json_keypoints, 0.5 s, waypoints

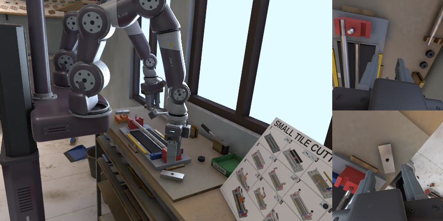R 301 -324 99, 0 0 -100, -72 -69 0, 52. L 421 67 145, 13 -1 -99, 99 -1 13, 34. Base. Camera -116 -946 497, 49 82 -30, 86 -50 6
{"right": {"points": [301.0, -323.2, 219.0, 326.9, -299.0, 98.9, 275.1, -348.5, 99.2]}, "left": {"points": [405.3, 68.2, 264.1, 447.5, 67.0, 148.5, 393.6, 67.4, 141.6]}, "base": [0.0, 0.0, 0.000]}

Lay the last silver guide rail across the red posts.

{"right": {"points": [300.9, -323.2, 218.6, 327.0, -298.5, 98.6, 275.2, -348.2, 98.7]}, "left": {"points": [537.9, 236.4, 277.4, 568.1, 236.6, 158.1, 513.8, 236.8, 156.8]}}
